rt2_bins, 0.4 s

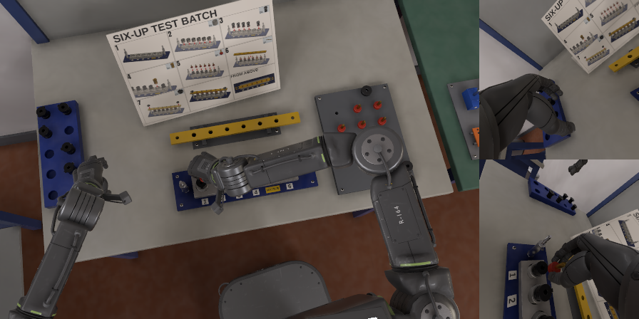R 498 110 98, 0 -1 -100, 74 68 -1, 15, tips 12 24 104, 20 52 106, 5 52 105, -8 36 47, -19 35 43. L 543 332 183, 0 0 -100, -100 0 0, 52, tips 12 -7 104, 20 -72 105, 5 -72 105, -8 -34 55, -18 -33 50. Base. Camera 246 88 1170, 24 -7 -97, -30 -95 0

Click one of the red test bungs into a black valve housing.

0 127 130 123 128 128 128 253 128 128 128 128 128 128 128 128 128 128 128 128 128 128 128 128 128 128 128 128 128 89 128 128 128 128 128 128 128 128 128 128 128 128 128 128 128 128 128 128
